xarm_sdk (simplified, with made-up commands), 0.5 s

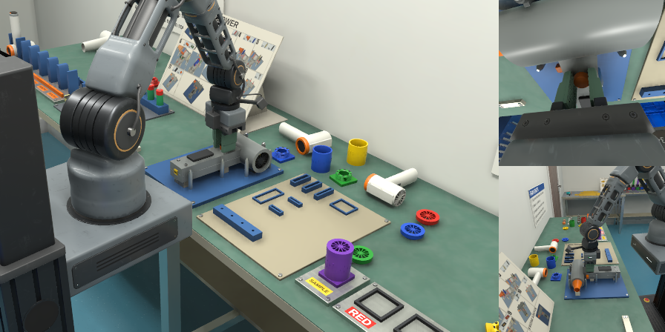R 475 114 75, 0 0 -100, -11 -99 0, 22. Base. Camera -519 -899 787, 64 60 -48, 70 -72 4
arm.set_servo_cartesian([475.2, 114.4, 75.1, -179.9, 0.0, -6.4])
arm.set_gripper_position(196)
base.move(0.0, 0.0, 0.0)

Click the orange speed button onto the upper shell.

arm.set_servo_cartesian([474.9, 114.3, 62.7, -179.9, 0.1, -6.4])
arm.set_gripper_position(0)
